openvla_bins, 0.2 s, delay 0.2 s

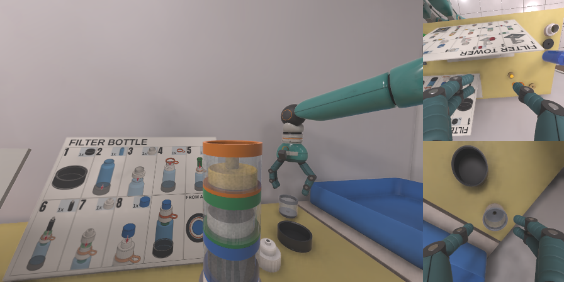R 260 152 469, -1 100 7, -70 -6 71, 69, tips 0 -44 145, 12 42 147, -12 43 147. L -477 -67 142, 1 100 7, -100 1 1, 67, tips 0 43 145, 12 -42 146, -12 -42 147. Base. Camera 282, 0 -100 -7

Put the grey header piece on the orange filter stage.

128 142 130 128 128 128 139 128 128 128 128 128 128 128 128 128 128 128 128 128 128 128 137 128 128 128 128 128 128 128 128 128 128 128 128
